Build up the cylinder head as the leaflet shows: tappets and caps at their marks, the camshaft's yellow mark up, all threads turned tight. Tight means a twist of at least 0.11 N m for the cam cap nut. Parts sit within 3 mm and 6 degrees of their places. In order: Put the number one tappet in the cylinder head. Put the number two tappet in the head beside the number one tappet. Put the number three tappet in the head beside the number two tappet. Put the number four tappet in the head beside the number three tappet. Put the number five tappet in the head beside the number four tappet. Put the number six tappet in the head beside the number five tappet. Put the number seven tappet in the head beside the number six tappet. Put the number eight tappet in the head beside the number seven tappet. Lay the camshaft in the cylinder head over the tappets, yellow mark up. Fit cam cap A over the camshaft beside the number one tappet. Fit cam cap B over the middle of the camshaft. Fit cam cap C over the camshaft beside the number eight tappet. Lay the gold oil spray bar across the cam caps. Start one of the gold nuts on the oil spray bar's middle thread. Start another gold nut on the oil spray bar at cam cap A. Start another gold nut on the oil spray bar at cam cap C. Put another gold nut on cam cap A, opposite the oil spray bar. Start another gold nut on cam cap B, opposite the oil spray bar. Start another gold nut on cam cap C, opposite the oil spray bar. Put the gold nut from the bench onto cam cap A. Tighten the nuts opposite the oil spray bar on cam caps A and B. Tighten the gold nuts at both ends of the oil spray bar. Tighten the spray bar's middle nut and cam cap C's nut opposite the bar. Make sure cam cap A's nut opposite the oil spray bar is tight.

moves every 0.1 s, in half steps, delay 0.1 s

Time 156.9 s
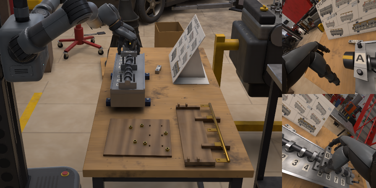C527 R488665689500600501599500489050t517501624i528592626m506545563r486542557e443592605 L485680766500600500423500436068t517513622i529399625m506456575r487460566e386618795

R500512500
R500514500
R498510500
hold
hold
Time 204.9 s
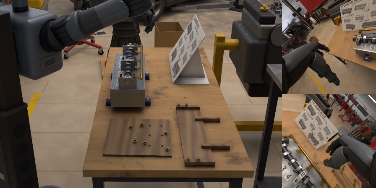C527 R505636690500600500594500533024t517526624i525567625m506567625r487540566e498581591 L427636746501600500442500419070t517513622i529395624m506457574r487460566e320595732

B500500501
B500500508
B500500520
R498500502 B500500535
L495500503 B500500548
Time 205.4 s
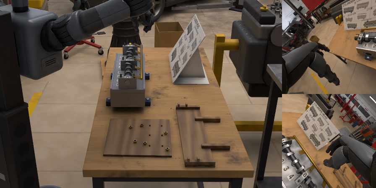C527 R501636697500600501592500538024t517526624i525567625m506567625r487540566e499581597 L420636748500600500446500416070t517513622i529395624m506457574r487460566e314595729

R495498503 B500500558
B500500565
R498498500 B500500571
L500498498 B500500575
B500500576
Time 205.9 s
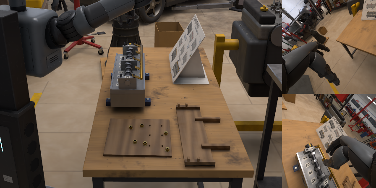C527 R477636725500600500580500560024t517526624i525567625m506567625r487540566e499581629 L386636755501600500468500405070t517513622i529395624m506457574r487460566e288595710

R498500500 B500500574
B500500570
B500500564
B500500555
R504498497 B500500544
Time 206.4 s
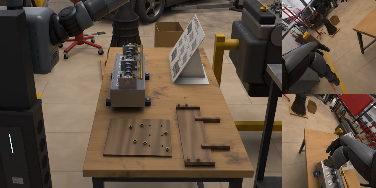C527 R446636748500600500563500578024t517526624i525567625m506567625r487540566e492581660 L350636753501600500493500400070t517513622i529395624m506457574r487460566e267595684

B500500532
R504500499 L504500499 B500500518
L504500501 B501500506
R506500499 L504500501 B507500500
R504500499 B517500499
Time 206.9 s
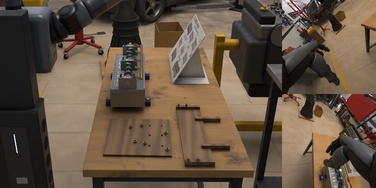C527 R438636752500600501557500582024t517526624i525567625m506567625r487540566e489581668 L341635752501600501500501400070t517513622i529395624m506457574r487460566e263595679

B527500499
B537500499
B546500500
B553500500
B558500500
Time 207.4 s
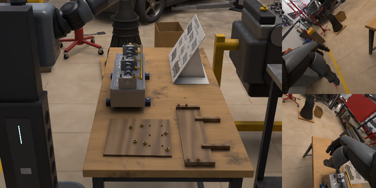C527 R438636774500600501557500582024t517526624i525567625m506567625r487540566e490581689 L342636773501600501500501400070t517513622i529395624m506457574r487460566e263595700

B562500500
B565500500
B566500500
B565500500
B562500500
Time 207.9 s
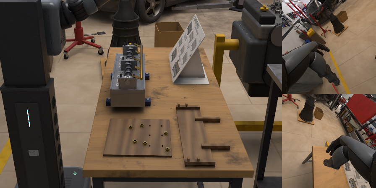C527 R438636809500600500557500582024t517526624i525567625m506567625r487540566e490581724 L342636809500600500500500400070t517513622i529395624m506457574r487460566e263595735

B557500499
B551500499
B543500500
B534500500
B525500500
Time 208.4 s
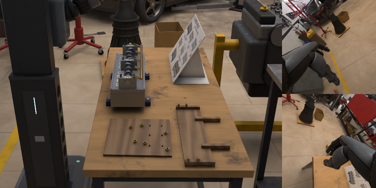C527 R438636836500600500558500582024t517526624i525567625m506567625r487540566e490581750 L342636836500600500500500400070t517513622i529395624m506457574r487460566e263595762

B515500500
B505500499
B500500496
B499500491
B500500484
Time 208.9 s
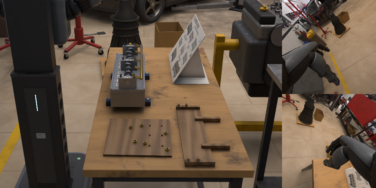C527 R440636838500600501558500581024t517526624i525567625m506567625r487540566e490581753 L344635839501600501499501400070t517513622i529395624m506457574r487460566e264595767

B500500477
R503502504 L503502504 B500500470
R504502499 B500500465
L504498497 B500500461
B500500456
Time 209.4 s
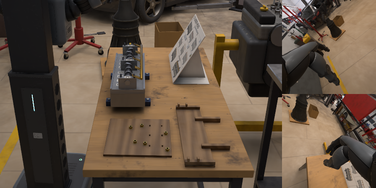C527 R455636830500600500567500574024t517526624i525567625m506567625r487540566e495581739 L360636842501600500487500401070t517513622i529395624m506457574r487460566e272595779

B500500451
B500500445
R502500500 B500500441
B500500437
L502498498 B500500433
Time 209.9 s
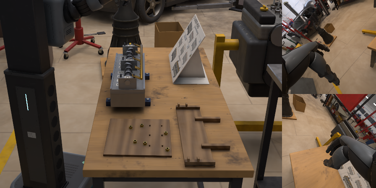C527 R480636810500600500581500558024t517526624i525567625m506567625r487540566e500581713 L389636842501600500467500406070t517513622i529395624m506457574r487460566e291595800

B500500429
B500500425
B500500423
B500500420
R502498498 B500500418
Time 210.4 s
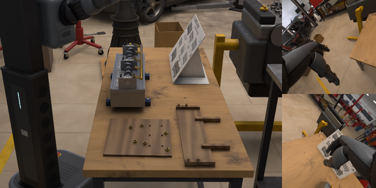C527 R506636777500600500594500533024t517526624i525567625m506567625r487540566e498581678 L428636833501600500442500419070t517513622i529395624m506457574r487460566e321595820

B500500416
B500500415
B500500414
L500500498 B500500414
B500500414
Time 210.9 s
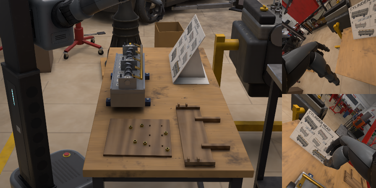C527 R523636732500600500600500502024t517526624i525567625m506567625r487540566e483581640 L466636810501600500419500441070t517513622i529395624m506457574r487460566e361595831

B500500415
B500500415
B500500417
R498500500 B500500419
B500500422
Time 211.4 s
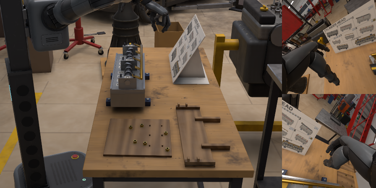C527 R524636685500600500595500470024t517526624i525567625m506567625r487540566e458581610 L495636777500600500405500470070t517513622i529395624m506457574r487460566e401595830

B500500424
B500500427
B500500431
B500500435
B500500439
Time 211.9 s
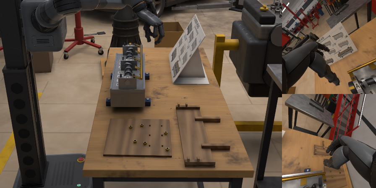C527 R514636646500600500584500446024t517526624i525567625m506567625r487540566e430581591 L510636742500600500400500496070t517513622i529395624m506457574r487460566e434595818

B500500443
L500500502 B500500448
R500500502 B500500454
B500500459
L498498502 B500500465
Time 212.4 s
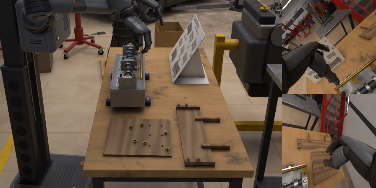C527 R500636621501600500572500431024t517526624i525567625m506567625r487540566e408581583 L515636716500600500401500515070t517513622i529395624m506457574r487460566e455595805

B500500470
R500498502 L500500502 B500500476
L500500502 B500500481
R500500502 B500500487
R501500504 L499500504 B500500493
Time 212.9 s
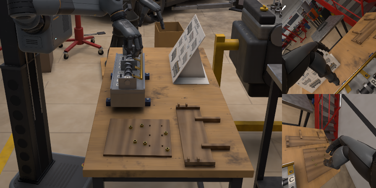C527 R493636611501600500566500425024t517526624i525567625m506567625r487540566e398581581 L516636704500600500403500524070t517513622i529395624m506457574r487460566e463595798

hold
L500500502
R500500500
hold
hold
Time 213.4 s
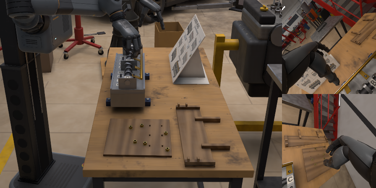C527 R493636611501600500566500424024t517526624i525567625m506567625r487540566e398581581 L516636704500600499403500524070t517513622i529395624m506457574r487460566e464595798

hold
hold
hold
Re503512495
Re506526491
Re506532489
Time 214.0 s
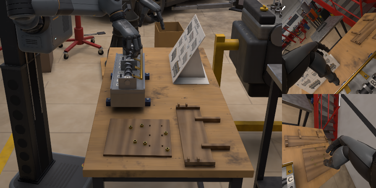C527 R493636611500600500566500424024t517526624i525567625m506567625r487540566e398584580 L516636704500600499403500524070t517513622i529395624m506457574r487460566e463595798

Re506532489
Re508532490
R500500502e508532490
Re511536492
Re509534492
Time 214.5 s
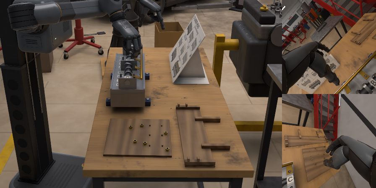C527 R493636611500600500566500425024t517526624i525567625m506567625r487540566e400593577 L516636704500600499403500524070t517513622i529395624m506457574r487460566e463595798

Re507534493
R500498500e509540492
Re507530494
hold
hold
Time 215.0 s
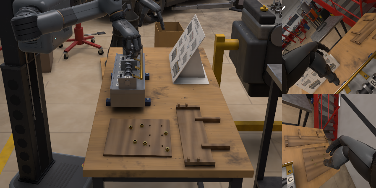C527 R493636610500600500565500424024t517526624i525567625m506567625r487540566e402600576 L516636704500600499403500524070t517513622i529395624m506457574r487460566e463595798

R500504500500498500500m500499500 L501500504
R503522495500492500500t500502500i500499500 L504502522
R506544491500484500500t500507498i500496499m500497499r500500499 L508504541
R510566488500472500500t500503500i500499500m500498500r500501500 L514506558
R513582483500462500500t500499500m500499500 L516506570
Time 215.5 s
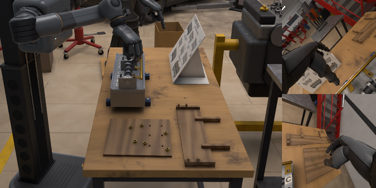C527 R494645609500600500574500433017t517531623i525565624m506565624r487540566e399603575 L518636712500600499403501524070t517513622i529395624m506457574r487460566e458595803

R514600481500448500500t500497501m500501501r500500501 L516506570
R518610478502438498500m500501500 L515506564
R518614476502434498500 L512506551
R517614474502432498500 L510504537
R518610476502436498500 L506502519
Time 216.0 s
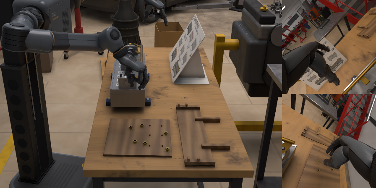C527 R499674603500600500599500484021t517528624i525566625m506566625r487540567e392610573 L522638727501600499403501525070t517513622i529395624m506457574r487460566e447594811

R518602478500444498500
R515588483500456498500
R511574485502466498500e523520503 Le502502500
R510556488500476498500
R508538490500484500500
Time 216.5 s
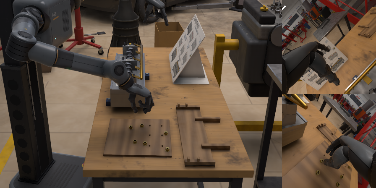C527 R503696598501600499597499522021t517528624i525566625m506566624r487540567e397617573 L522638728500600499403501524070t517513622i529395624m506457574r487460566e447594811

R503520495
R500506498
hold
hold
R500514500500480500500
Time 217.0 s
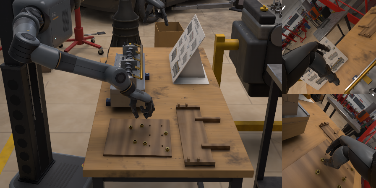C527 R503699597500600500597500525021t517528624i525566625m506566624r487540567e398618573 L522638728500600499403501524070t517513622i529395624m506457574r487460566e447594811

R500532498500464500500
R502538500500474498500
R500536500
R498530500
R498522498 L498498500500500498500
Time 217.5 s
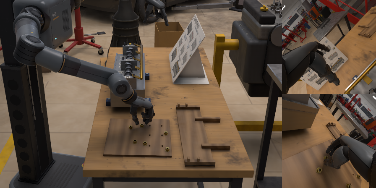C527 R503708597501600500591499542021t517528624i525566625m506566624r487540567e402621575 L522638728500600500403501524070t517513622i529395624m506457574r487460566e447594811

R500512500
hold
hold
hold
Rt500503500i500497500m500497500
R500502500t500506500i500495500m500495500
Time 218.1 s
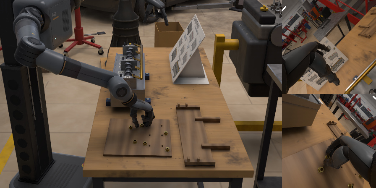C527 R503710597501600499591499542021t517528624i525566625m506566624r487540567e402622575 L522638728501600499403501524070t517513622i529395624m506457574r487460566e447594811

Rm500495500
R500502500t500505500i500495500m500495500
Ri500497500m500498500
R500504500t501509498i500496499m500496499r500500499
Rt502519493i499491497m500492496r500500497
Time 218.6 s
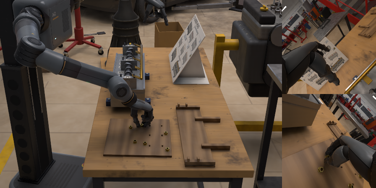C527 R503710597501600499591499542009t517533624i525559625m506559625r487540567e402622575 L522638728501600499403501524070t517513622i529395624m506457574r487460566e447594811

Rt502524491i499489496m500489495
R500498500t502519492r500500497
R498478500500498500500t502518493r500500497
R500452502500496500500t502516494r500500497
R500424508500488500500t502515494r500500497
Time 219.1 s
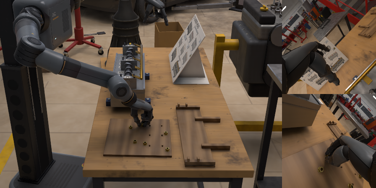C527 R503707597501600499591499543003t517538622i524558624m506558625r487540562e401620574 L522638728501600499403501524070t517513622i529395624m506457574r487460566e447594811

R498408519500478498500t502514495i499491497m500490495r500500497
R496398538500468498500t502513495i499492497m500491495e494458499
R493396557498460498500m500491496r500501497e498462500
R493402575500456498500t502512496m500492496e507474503
R492412589500454498500i499493497e515480505
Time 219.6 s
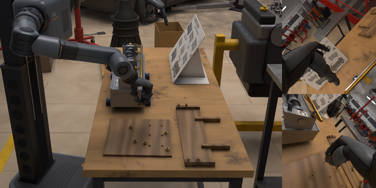C527 R502681607503600498576499565004t517538623i524557624m506558624r487541558e400610574 L522638728501600499403501524070t517513622i529395624m506457574r487460566e447594811

R490424600500450498500r500501499e528486508
R489434606500448498500r500502499
R490442610502446498500
R490450612501446496500t502514495i499492498m500491496
R489460617501448496500
